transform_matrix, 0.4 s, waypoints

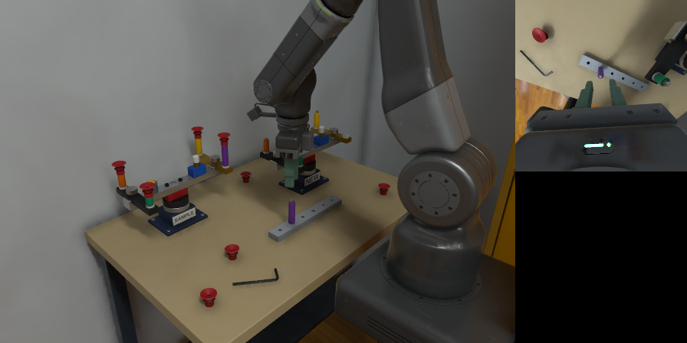R 408 -28 937, 0 0 -100, 49 -87 1, 30. Base. Camera -165 622 1380, 65 -62 -44, -70 -72 -2
matrix: 0.873 0.488 0.005 0.408 0.488 -0.873 -0.004 -0.028 0.002 0.005 -1.000 0.937; gripper: 0.030
base: 0.000 0.000 0.000

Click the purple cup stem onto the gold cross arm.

matrix: 0.871 0.491 -0.003 0.406 0.491 -0.871 -0.006 -0.028 -0.005 0.004 -1.000 0.868
